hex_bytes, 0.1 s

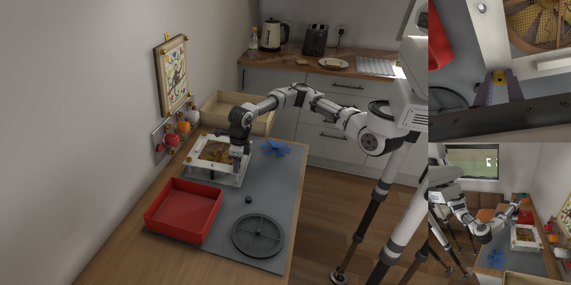R 86 697 842, -1 100 0, 27 0 96, 22. Base. Camera 798, 0 57 82, 100 0 0

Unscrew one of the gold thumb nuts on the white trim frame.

7FA807800803802550FF8800800800
